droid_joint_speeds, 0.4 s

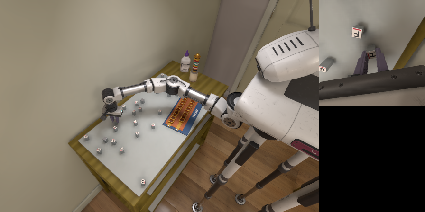R joints -1 95 -94 58 96 -89 -61, 816 333 43, 1 0 -100, 87 50 1, 20. Torso joints 688. Base. Camera 191 680 967, 40 -51 -76, -78 -63 1

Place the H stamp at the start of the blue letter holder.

[0.09, 0.16, 0.03, 0.15, 0.13, -0.09, 0.08, 1.00, -0.001, 0.000, 0.000, 0.000]
